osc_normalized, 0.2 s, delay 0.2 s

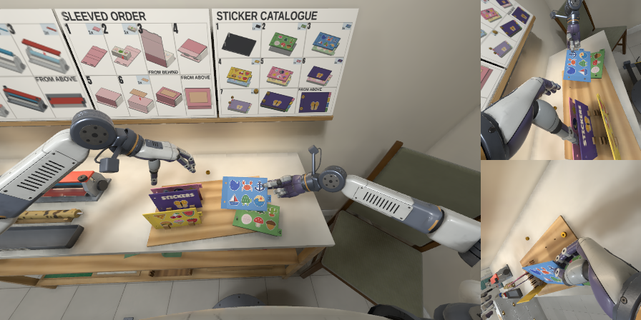R 477 -112 130, -3 99 -15, 52 -11 -85, 0, tips 15 39 124, 24 52 125, 6 52 125, -10 42 56, -22 41 51. L 457 190 233, 0 0 -100, -41 91 0, 96, tips 15 12 123, 21 -106 124, 4 -106 125, -13 -107 122, -28 -104 102. Base. Head -3 45. Camera 131 -3 623, 70 -3 -71, -4 -100 0

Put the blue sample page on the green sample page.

[-0.092, -0.098, -0.073, 0.005, 0.283, -0.077, 1.00, 0.000, 0.000, 0.000, 0.000, 0.000, 0.000, 0.000, 0.000, 0.000, 0.000, 0.000, 0.000, 0.000, 0.000, 0.000, 0.000, 0.000, 0.000, 0.000, 0.000, 0.000, -1.00, 0.000, 0.000, 0.000, 0.000, 0.000, 0.000, 0.000, 0.000, 0.000, 0.000, 0.000, 0.000, 0.000, 0.000, 0.000, 0.000, 0.000, 0.000, 0.000, 0.000]
